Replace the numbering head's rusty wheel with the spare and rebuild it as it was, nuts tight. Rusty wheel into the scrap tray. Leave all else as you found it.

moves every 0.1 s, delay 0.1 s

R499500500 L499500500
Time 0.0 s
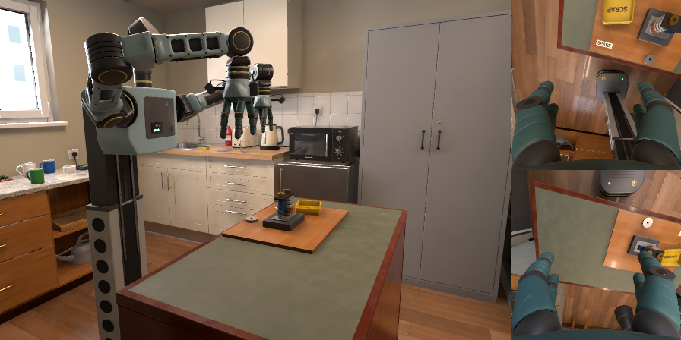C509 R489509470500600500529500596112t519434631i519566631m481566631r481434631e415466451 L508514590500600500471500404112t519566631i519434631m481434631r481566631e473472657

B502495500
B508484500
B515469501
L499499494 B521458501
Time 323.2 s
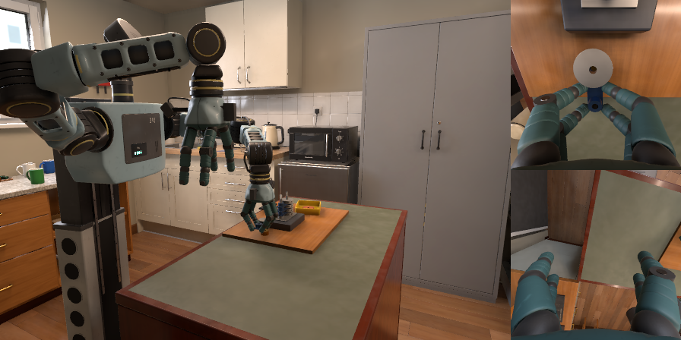C509 R477523403500600500528500596112t519434631i519566631m481566631r481434631e402484394 L502578491500600500587500450017t519515630i519482630m481483631r481516630e487512566

L509444515
L517450526e500475520
L524459536
L529472545
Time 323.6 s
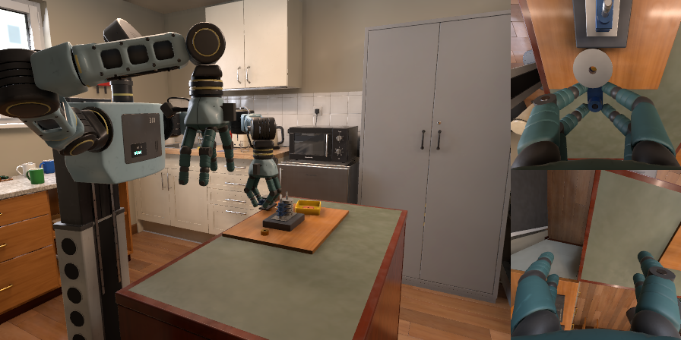C509 R477523403500600500528500596112t519434631i519566631m481566631r481434631e402484394 L506562496500600500587500450017t519515630i519482630m481483631r481516630e488506570

L532482549501501500500
L532493548
L528502543
L519509530
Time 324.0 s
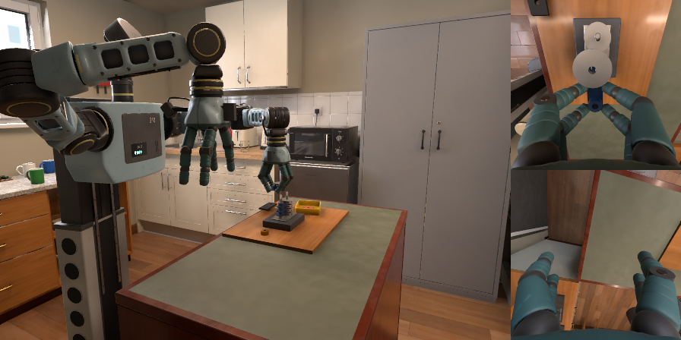C509 R477523403500600500528500596112t519434631i519566631m481566631r481434631e402484394 L517557512500600500586500450017t519515630i519482630m481483631r481516630e487503581

L510513517
L504511507
hold
hold
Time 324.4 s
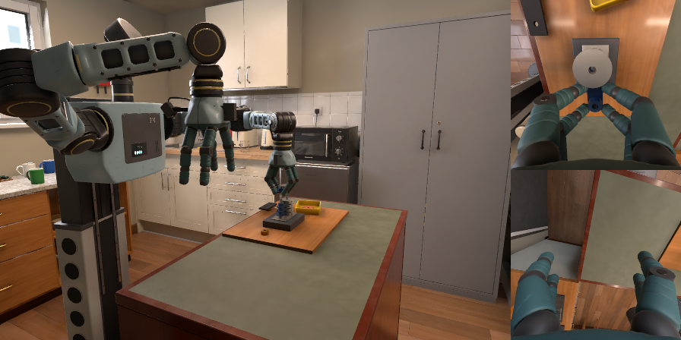C509 R477523403500600500528500596112t519434631i519566631m481566631r481434631e402484394 L521561517499600500586501449017t519515630i519482630m481483631r481516630e486505586

hold
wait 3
Lt500488496i500521491r500480492
hold
L498499500
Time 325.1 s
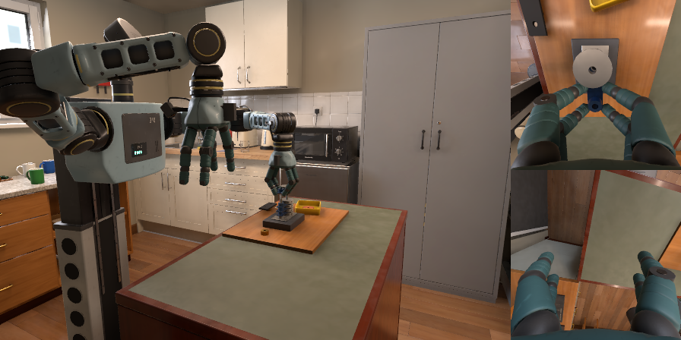C509 R477523403500600500528500596112t519434631i519566631m481566631r481434631e402484394 L521561517500600500586500449017t519515631i519482630m481483631r481516631e486505586

hold
hold
hold
L499499500500501500500
L499500500
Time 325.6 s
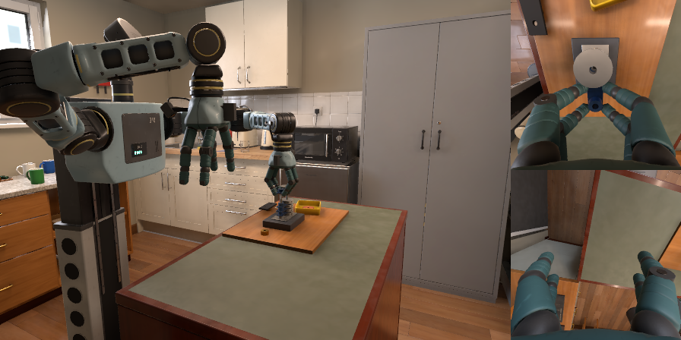C509 R477523403500600500528500596112t519434631i519566631m481566631r481434631e402484394 L521561517500600500586500449017t519515631i519483630m481484631r481516631e486505585

L499501500
L499502501
L499503501
L499504501
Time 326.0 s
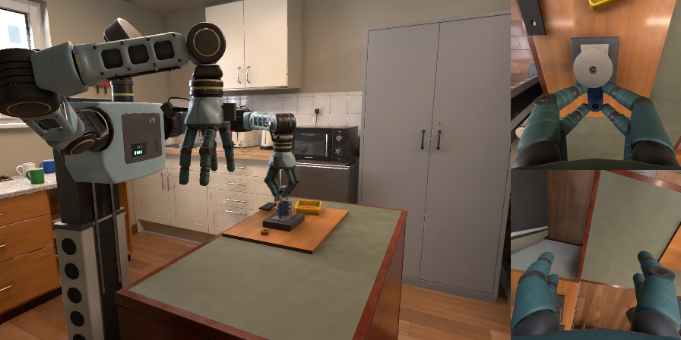C509 R477523403500600500528500596112t519434631i519566631m481566631r481434631e402484394 L521562517499600500586501449017t519515631i519483630m481484631r481516631e486505585

L499504501
L499504501
L499503501
hold
